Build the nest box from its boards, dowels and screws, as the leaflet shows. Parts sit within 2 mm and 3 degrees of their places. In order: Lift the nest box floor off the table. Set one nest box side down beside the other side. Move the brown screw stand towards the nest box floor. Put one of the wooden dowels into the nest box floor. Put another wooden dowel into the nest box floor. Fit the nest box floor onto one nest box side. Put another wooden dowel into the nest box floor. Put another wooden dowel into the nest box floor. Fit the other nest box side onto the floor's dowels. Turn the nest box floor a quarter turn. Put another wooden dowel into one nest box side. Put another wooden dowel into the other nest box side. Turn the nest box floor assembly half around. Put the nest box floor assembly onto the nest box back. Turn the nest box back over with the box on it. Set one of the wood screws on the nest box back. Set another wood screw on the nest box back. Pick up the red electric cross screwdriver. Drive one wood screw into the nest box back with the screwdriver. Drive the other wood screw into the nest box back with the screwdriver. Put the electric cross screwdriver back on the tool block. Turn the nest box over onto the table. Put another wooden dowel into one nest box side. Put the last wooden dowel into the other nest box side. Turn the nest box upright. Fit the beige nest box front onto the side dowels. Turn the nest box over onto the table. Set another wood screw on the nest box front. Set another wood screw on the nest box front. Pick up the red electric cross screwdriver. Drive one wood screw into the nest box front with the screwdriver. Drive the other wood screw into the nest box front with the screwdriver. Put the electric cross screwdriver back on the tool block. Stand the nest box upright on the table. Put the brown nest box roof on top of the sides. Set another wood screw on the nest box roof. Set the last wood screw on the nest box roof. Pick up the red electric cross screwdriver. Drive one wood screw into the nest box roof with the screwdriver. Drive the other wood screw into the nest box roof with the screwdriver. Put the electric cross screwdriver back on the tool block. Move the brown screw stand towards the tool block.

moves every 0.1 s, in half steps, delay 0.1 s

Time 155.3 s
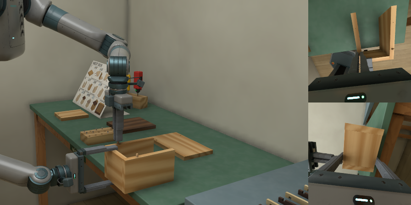C514 R473633558585501552499600499119e338596522 L473614569500600500554500416006e460539652

hold
L498506500500500500511
hold
hold
hold
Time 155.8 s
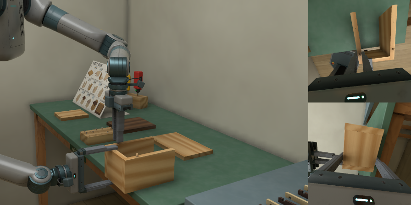C514 R473632558585501553499600500119e338596521 L473615569500600500554500416017e460539652

hold
L497484503
L498464502e511476502
L498460502
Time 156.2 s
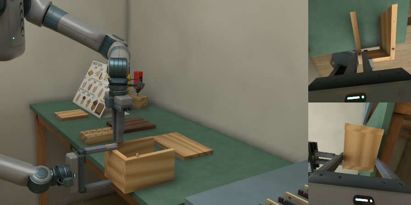C514 R473632558585501553499600500119e338596521 L473614569500600500554500416017e460538652

L498468502
hold
hold
L498498502
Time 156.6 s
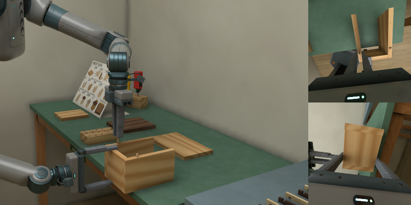C514 R473632558585501553499600500119e338596521 L473610569500600500554500416017e461536653

L498498502500500500483
hold
hold
hold
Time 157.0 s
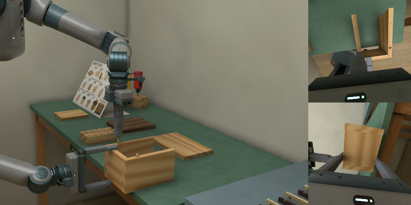C514 R473632558585501553499600500119e338596521 L473610569500600500554500416000e461536653

L498500500
L498512500
L498524500
L497532503
L497534503
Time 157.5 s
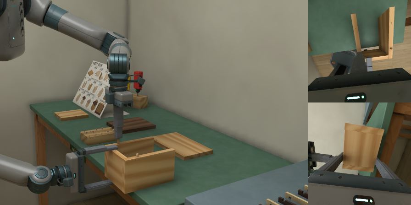C514 R473633558585501553499600499119e338596521 L473612569500600500554500416000e461536652

L498544502
L498548502
L499544504
L499538504
